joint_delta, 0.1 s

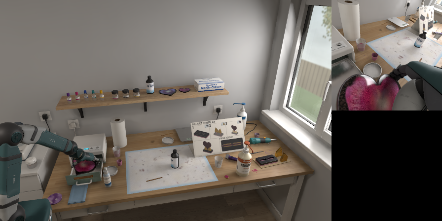R joints -61 12 125 11 48, 268 440 212, -36 27 -89, 89 38 -24, 96, tips 15 -23 117, 21 115 118, 4 118 119. Torso joints 611. Base. Camera 597 -737 1121, 13 89 -45, 99 -15 -2

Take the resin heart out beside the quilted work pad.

R523497492555583500t499508503i499490504m501491502 B500500500
